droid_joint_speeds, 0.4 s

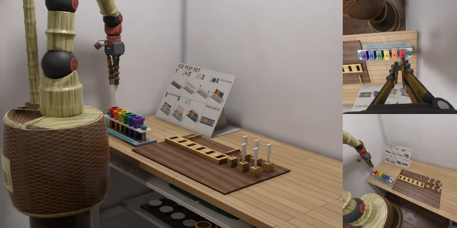R joints -46 10 13 116 -1 40 35, 358 340 242, 1 -1 -100, -20 98 -1, 7. Torso joints 269. Base. Camera -406 -1923 767, 40 87 -28, 91 -42 0

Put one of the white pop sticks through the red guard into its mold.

[-0.05, 0.04, 0.01, -0.03, 0.00, -0.02, 0.05, 1.00, 0.000, 0.000, 0.000, 0.000]
